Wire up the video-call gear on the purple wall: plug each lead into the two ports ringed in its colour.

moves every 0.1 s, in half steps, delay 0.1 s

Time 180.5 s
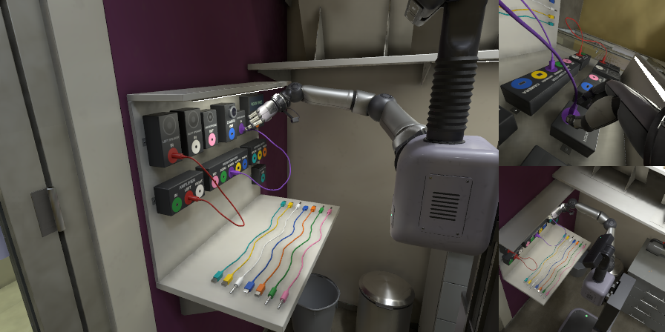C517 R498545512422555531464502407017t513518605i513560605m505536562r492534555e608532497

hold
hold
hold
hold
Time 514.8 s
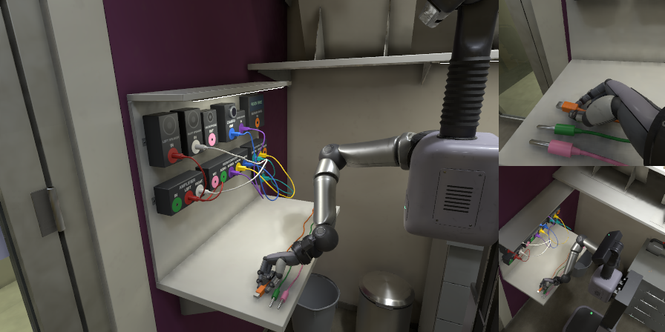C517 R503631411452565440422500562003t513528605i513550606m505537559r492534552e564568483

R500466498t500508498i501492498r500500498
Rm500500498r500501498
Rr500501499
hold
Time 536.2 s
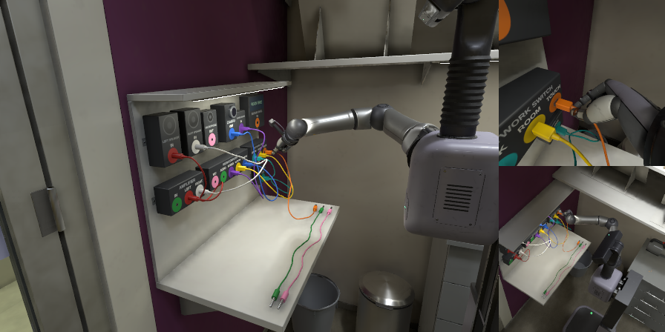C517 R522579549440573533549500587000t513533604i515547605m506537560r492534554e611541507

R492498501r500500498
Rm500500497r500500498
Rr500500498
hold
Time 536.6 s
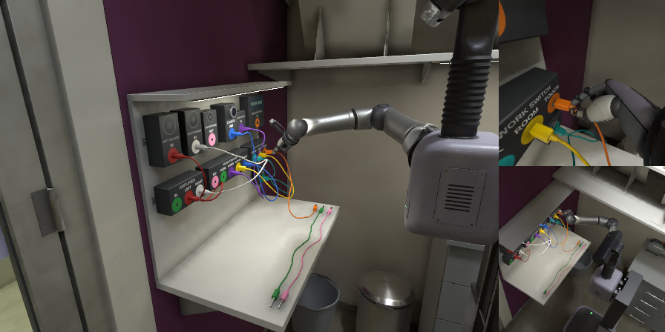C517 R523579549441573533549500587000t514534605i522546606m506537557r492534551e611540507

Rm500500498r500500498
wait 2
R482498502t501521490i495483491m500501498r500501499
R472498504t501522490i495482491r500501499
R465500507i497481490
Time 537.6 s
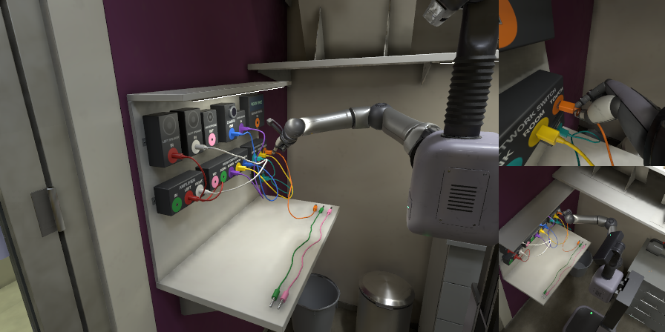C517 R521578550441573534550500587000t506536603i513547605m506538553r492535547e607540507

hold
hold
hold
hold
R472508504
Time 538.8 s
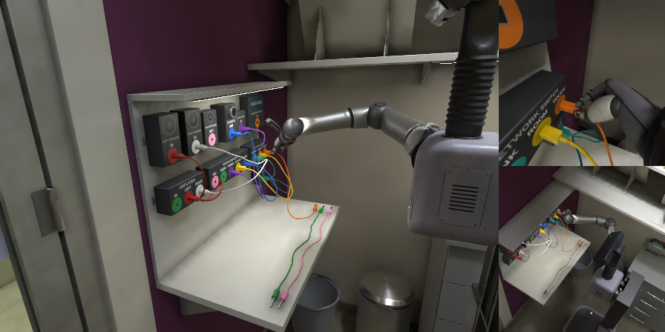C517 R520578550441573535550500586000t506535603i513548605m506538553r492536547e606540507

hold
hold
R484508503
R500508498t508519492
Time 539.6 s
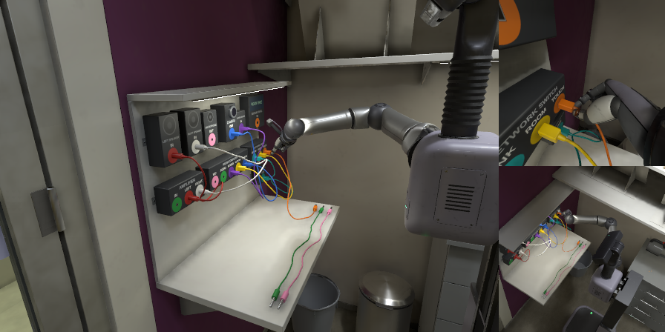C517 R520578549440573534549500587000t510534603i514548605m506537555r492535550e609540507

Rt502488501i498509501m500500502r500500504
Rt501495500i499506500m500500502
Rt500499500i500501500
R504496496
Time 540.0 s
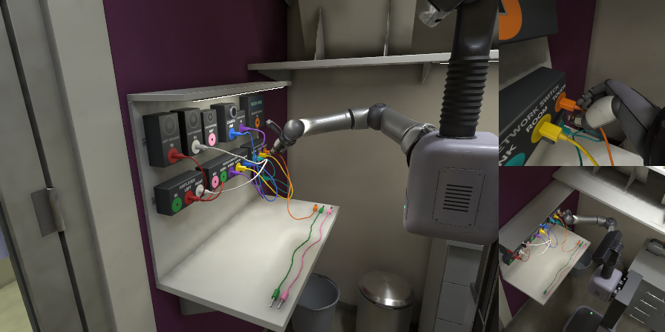C517 R520579549440573533549500587012t513522604i513557605m506537560r492534555e609540507

R517490489500496496500m500500502
R530484482503494490500t500501500i500499500
R542482475506486480500
R547480472509480471500t500502500i500498500
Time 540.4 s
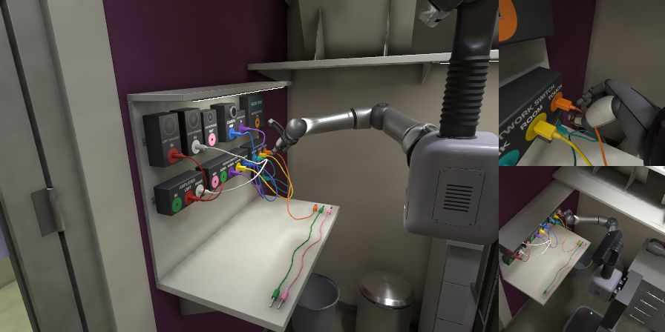C517 R522578548441574532547498588011t513523604i513556605m506537562r492534555e611540507

R549484470509476461500t500505499i500495499
R547486470510474457500t500501500i500498500
R545488472512472455500t500507498i501494498m500500499
R543490472512472455500t500498500i500501500m499500500
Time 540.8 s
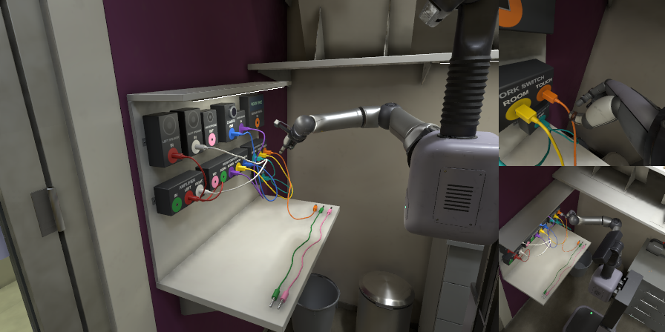C517 R530576544453583530534486593006t513526604i513553605m506537562r492534555e618540507

R543492472512472455500t500498501i500502501
R543494472512472455500
R543498472512474453500
R545502472512474453500
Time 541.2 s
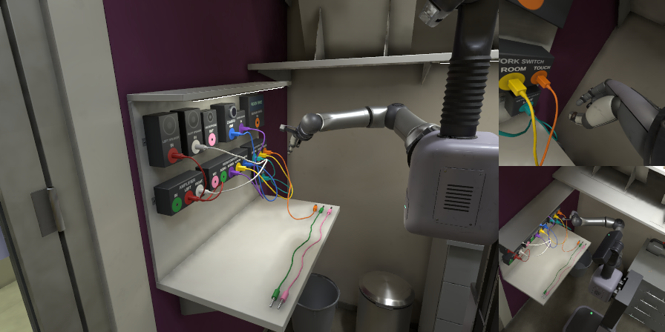C517 R537575540469590530515474595008t513525605i513554606m505537562r492534555e623540507

R545504472512474453500
R547508472510474453500
R549514472512476453500
R549522470512478451500
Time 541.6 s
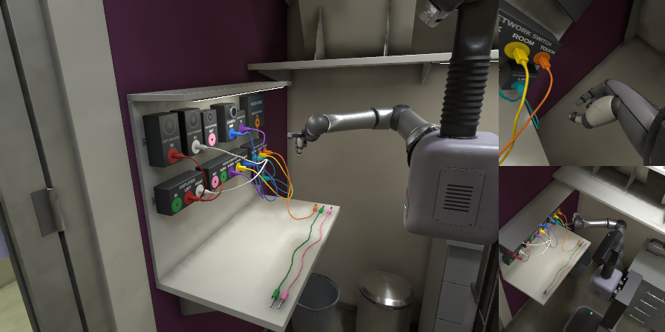C517 R545576536488594533495466594008t513525605i513554606m505537562r492534555e627542507

R551536470514480451500
R549550468514480451500
R549568464514482451500
R548582460514482451500e502524500
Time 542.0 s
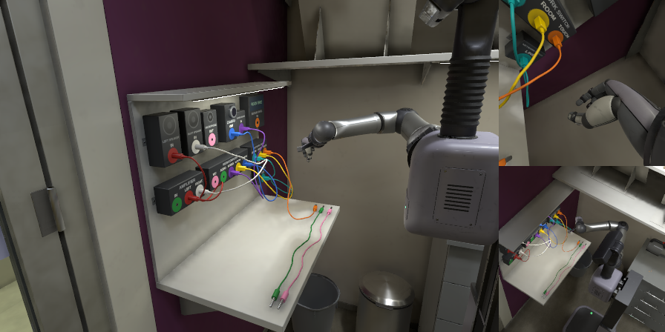C517 R553582532508592539475463590008t513525605i513554606m505537562r492534555e631544507

R546594456512482451500e502524504
R542598451510478451500
R538592451508472455500
R532586451506468456500
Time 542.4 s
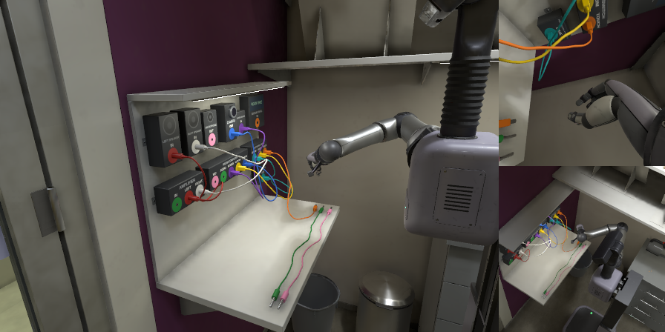C517 R561596526526584547457466584008t513525605i513554606m505537562r492534555e631548507

R526576452503464460500
R522568454503462462500
R514562455503458464500
R506558454503458466500
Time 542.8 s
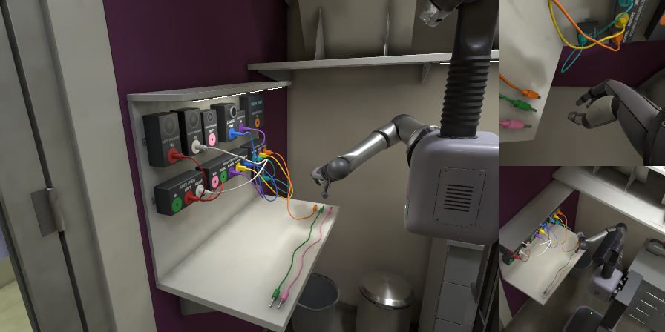C517 R565607520534576555436476573008t513525605i513554606m505537562r492534555e630550507

R492552455503456466500
R478544456505456466500
R461534461505458468500
R450524470505458470500
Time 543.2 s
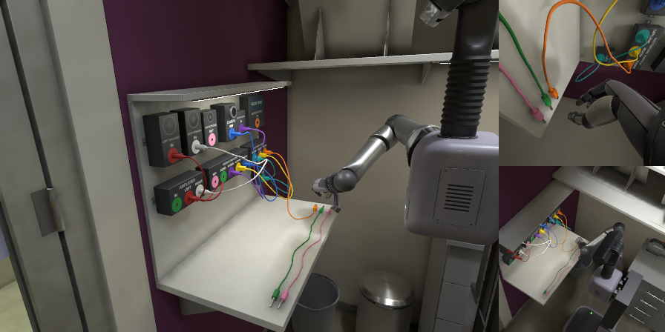C517 R564615514533569565418487555008t513525605i513554606m505537562r492534555e626550508

R445522483504464474500
R450522496504468478500
R466518501503478484500
hold
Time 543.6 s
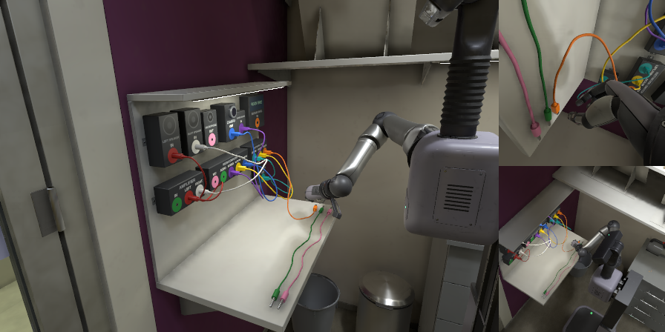C517 R556619511529563572408498538008t513525605i513554606m505537562r492534555e616547508

hold
hold
hold
R505518512500492502500t500502500i500498500
R510536527500484502500
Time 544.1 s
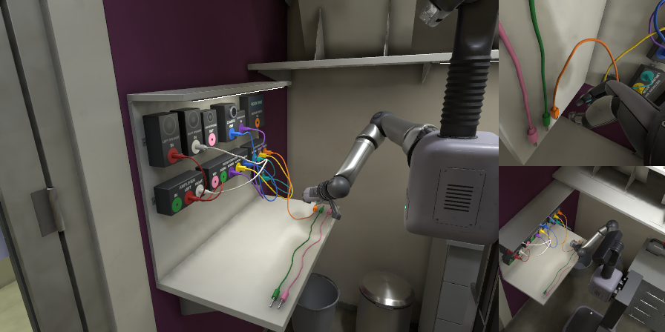C517 R555620512528562574406501535008t513525605i513554606m505537562r492534555e613547508

R515550535500480502500
R513550531500480502500
R510546521
R505540510500492500500
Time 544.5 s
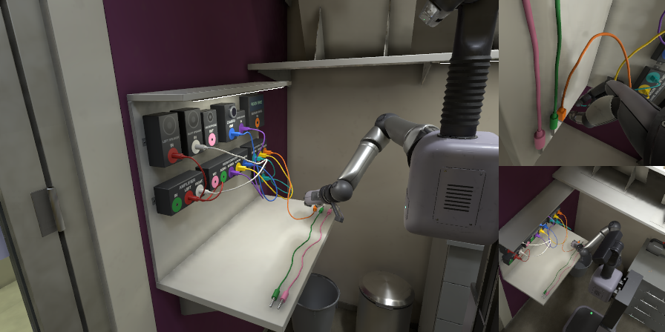C517 R556627517520562576403500526006t513526605i513552606m505537562r492534555e619549509

R505528506
R506516504
R508508503
R506506501
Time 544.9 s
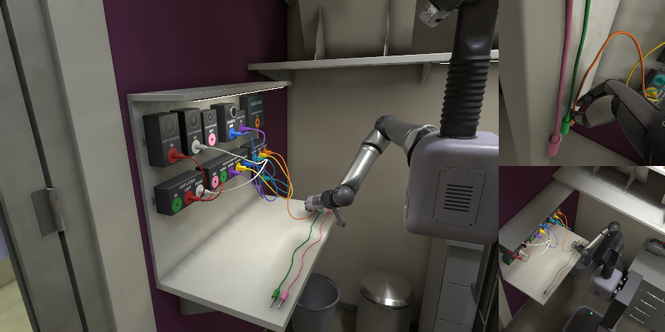C517 R557631518518562576403500523005t513527605i513552606m505537562r492534555e618550509

hold
hold
hold
Rt500505500i500495500
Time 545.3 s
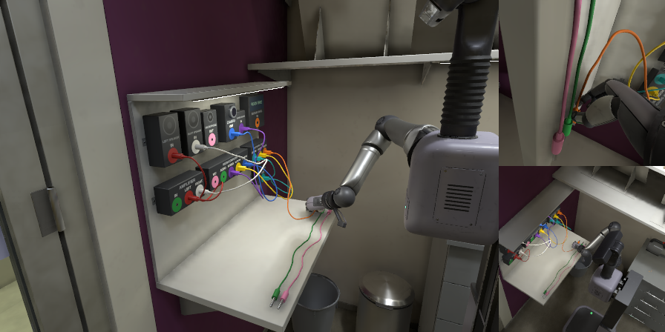C517 R558632518518562576403500523005t512527605i513552606m505537562r492534555e618550509

Rt500506500i500494500
Ri501493500
Rt500506500i501492499
hold
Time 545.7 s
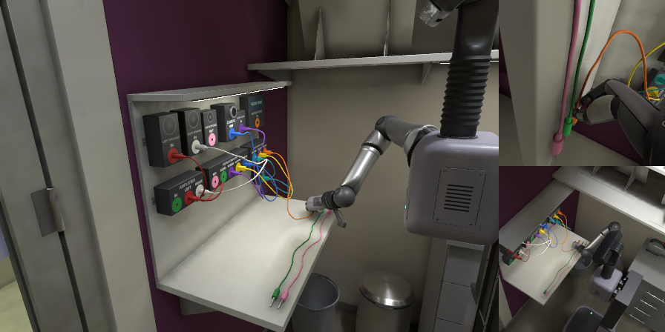C517 R558631518518562576403499523000t513532605i513549607m505537562r492534555e618550509

Rt501506498i502491497m500500499
Rt501513496i502485495m501500497r500500497
hold
R500500500m500500497
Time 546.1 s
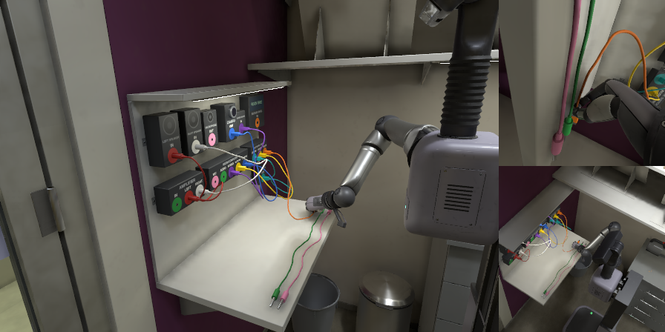C517 R558632518518562576403499523000t512533605i513547606m505537561r492534554e618550509

R500492500m500500497r500500498
R500482498r500500498e522504498
R500468498t501510497i502487496m500500497r500500498e534500497
R500458498t501508497i502490497r500500498
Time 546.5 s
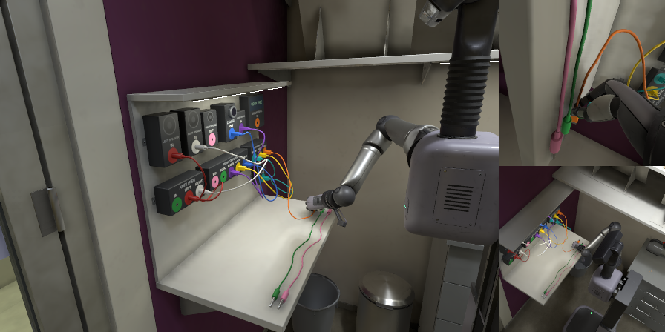C517 R558631518518562576403500524000t512533605i513547606m505537557r492534551e619550509

R500464498r500501499
hold
Rm500500501
hold
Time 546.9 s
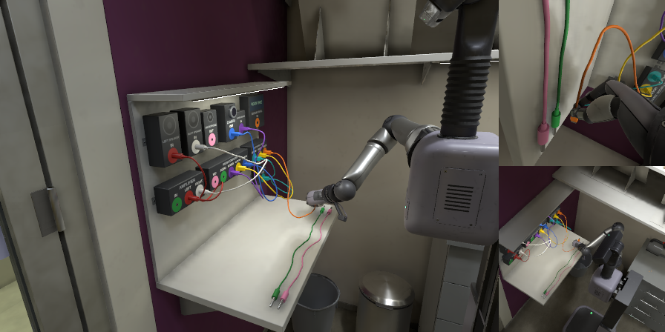C517 R558626518518562576403500523000t512531605i514545606m505537556r492535550e624550508

hold
R501482508500498504500t501511497i501491497r500500501
R502468518499496510500t501512497i501489497r499500500
R505458531497492516500m500500499r500500499
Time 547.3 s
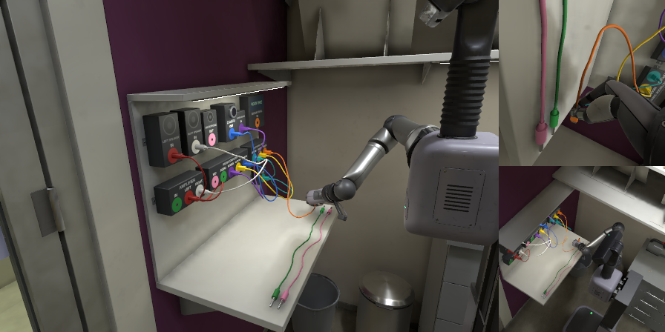C517 R558625519518563576403499523000t512531605i514545606m505537557r492535550e625550508

R507460539494490520500m500500498
R506458547492486525500
R508454551491484531500i502488496
R508442551491482537500
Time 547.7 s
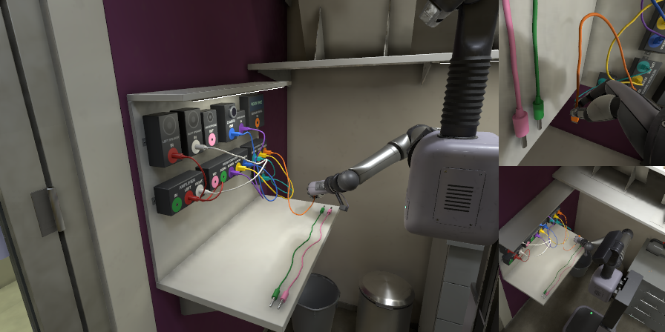C517 R558619525507567574402490518000t512532606i513546606m505537555r492535549e643558503

R510432547488480541500
R509424535488478543500r500501499
R506420525486476545500e563508445
R505418512486474543500
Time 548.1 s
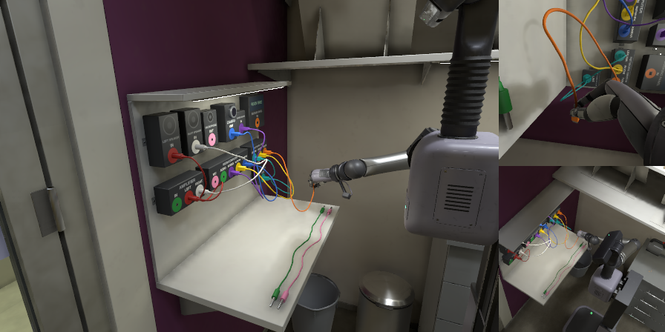C517 R559609532485571569405470509000t512532606i514546606m505537555r492536548e659569491

R501420506484474543500
R500420500482472543500e532468477
R498422498480472542500e523466484
R498426496479472540500e519460490
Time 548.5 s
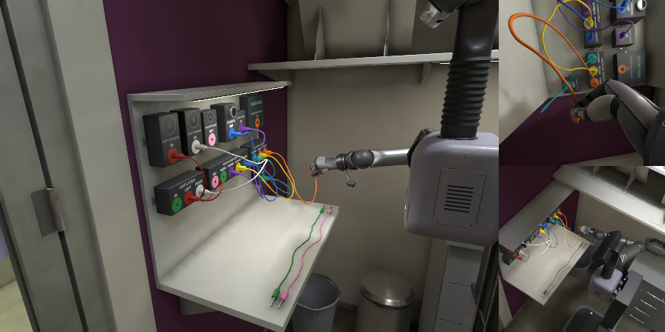C517 R559597533460570559413450500000t512532606i514546606m505537555r492536548e666568485

R496428496479472540500
R496428496479472540500
R496428496477472540500
R494428497475472538500
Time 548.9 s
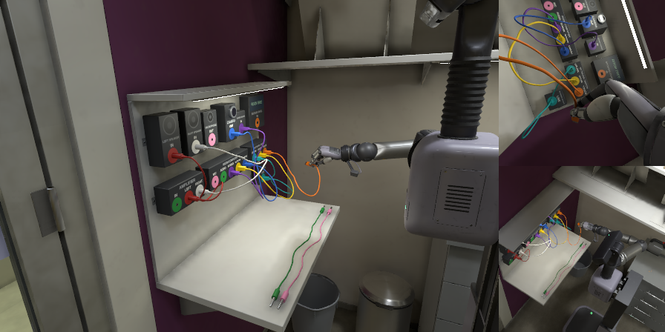C517 R558586532438565543426433495000t512532606i514546606m505537555r492536548e668562484

R494430499475472538500e491486511
R492430501475472538500e487496515
R490430505475474538500e482504519
R485430509475474538500e476500526
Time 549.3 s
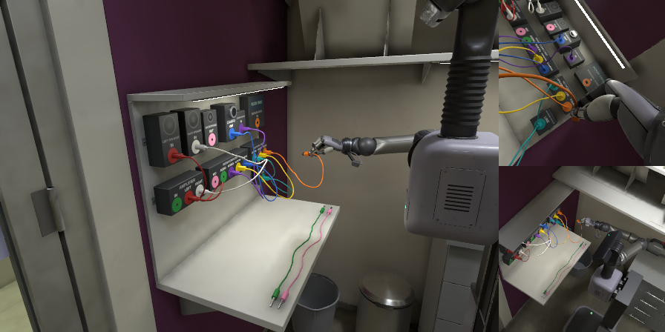C517 R556575531421556525442419496000t512532606i514546606m505537555r492536548e668558486

R481430514475474538500e469502532
R472432518475474540500
R462434517477476540500
R452438516478476542500
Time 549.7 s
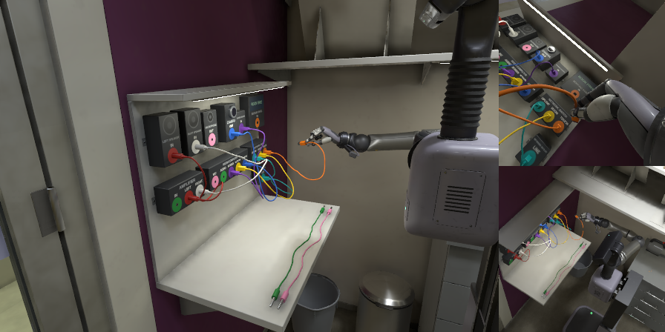C517 R552563533408538504462407502000t512532606i514546606m505537555r492536548e661559492

R443440513478478542500
R433442510480478544500
R423444508480478544500
R415446505482480543500
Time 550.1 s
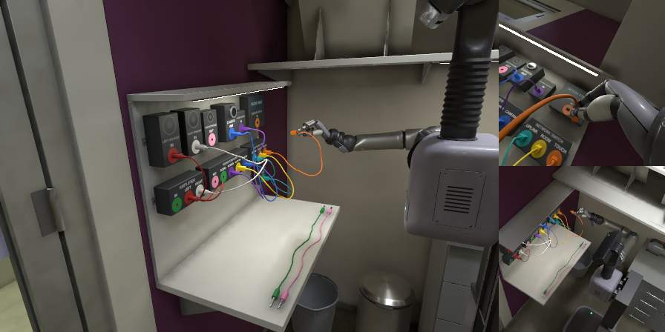C517 R544555534402519491480402508000t512532606i514546606m505537555r492536548e653559498

R409450504484482541500
R409458508487484537500
R413468511489486531500
R437480509
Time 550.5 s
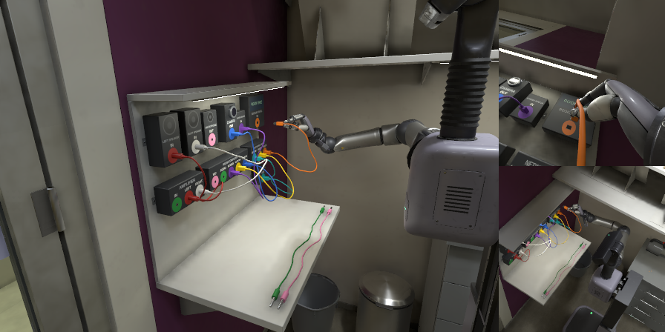C517 R531547535402497480500401515000t512532606i514545606m505537555r492536548e637554506

R461488505497496512500t501513496i502488496
Rt501512496m500501499
hold
hold
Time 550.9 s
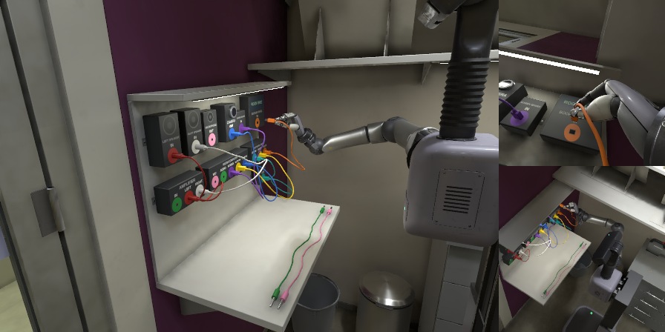C517 R525545536403489477507402518000t512532606i514545606m505537554r492536548e625552508

hold
hold
hold
hold
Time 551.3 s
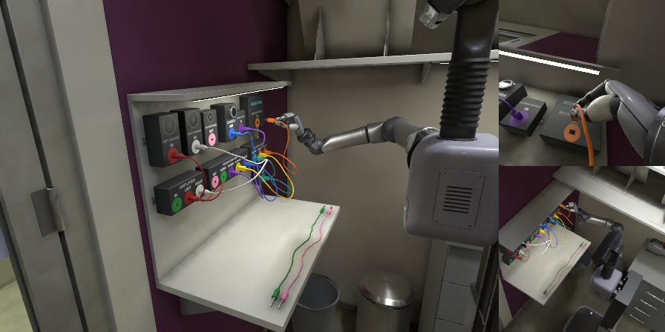C517 R525545537403489477507402518000t511531606i514545606m505538554r492536548e625552508

hold
hold
R481506508495498490500
R462514519492498481500
R454514520492498481500
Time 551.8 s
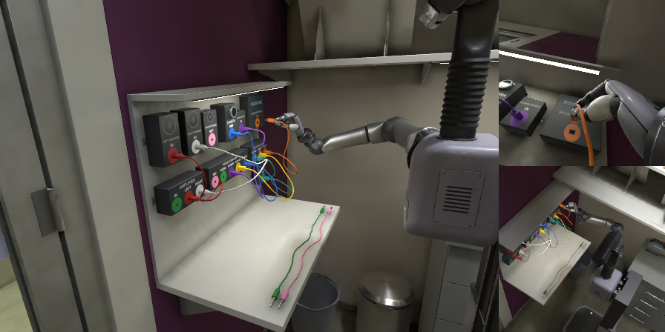C517 R524545537403490477506402518000t511531606i514545606m505538554r492536548e624552508

R458510517
R471502510
R481496506
R488494503
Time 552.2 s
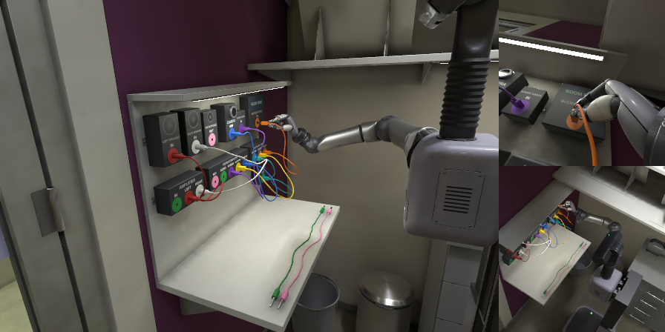C517 R518547540403497477498402522000t512531606i514545606m505538554r492536548e619551509

R492496501
R492498501
hold
Rt502514496
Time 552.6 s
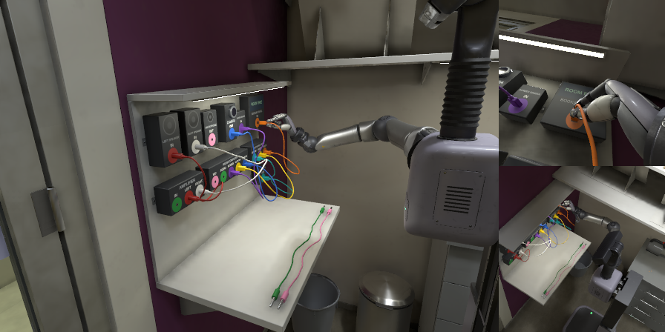C517 R517547541403497477498402522000t512531606i514545606m505538554r492536548e617551509

Rt502515495i502487495
Rt502517494i502485494r500500499
Rt502519494i503484494m500500499
Rt502519493i501482493
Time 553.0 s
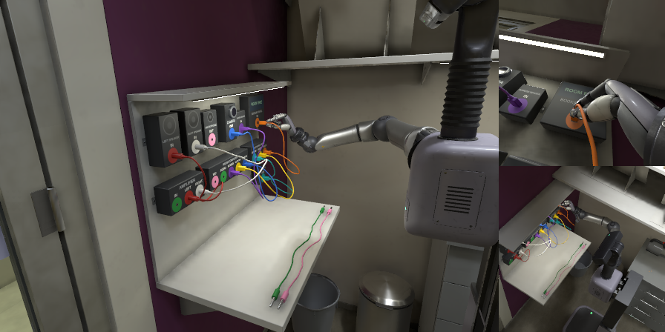C517 R516547541403497477498402522000t512532606i516544606m505538554r492536548e616551509

Rt503518493i498485493
R496498500t504520493i501484492
Ri502484492
hold
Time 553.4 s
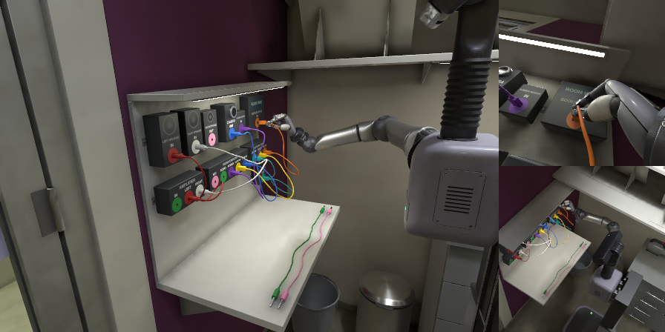C517 R516547541403497476498402522000t510534605i515540604m505538553r492536547e616551509

hold
hold
R494498499
R490498501
R488498501
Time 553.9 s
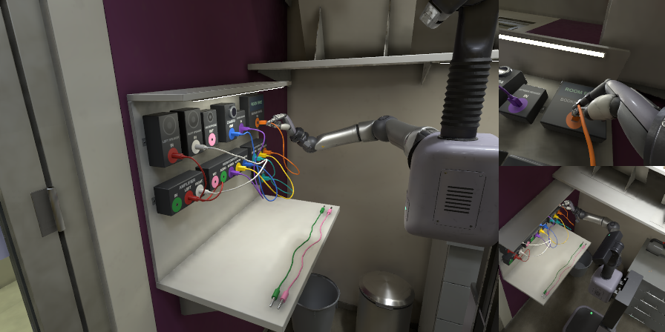C517 R516547541403497477498402522000t510534605i515539604m505538553r492536547e616551509

R486500501
hold
hold
hold
